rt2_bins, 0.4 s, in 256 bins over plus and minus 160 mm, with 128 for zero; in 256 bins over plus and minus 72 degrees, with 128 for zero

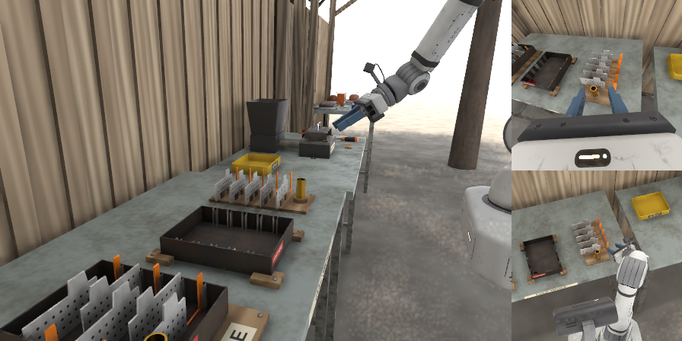R 490 -80 227, 74 37 -56, 43 -90 -2, 42. Base. Camera 291 877 372, 41 -87 -28, -90 -43 0

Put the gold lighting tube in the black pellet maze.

0 179 163 74 126 130 131 157 128 128 128
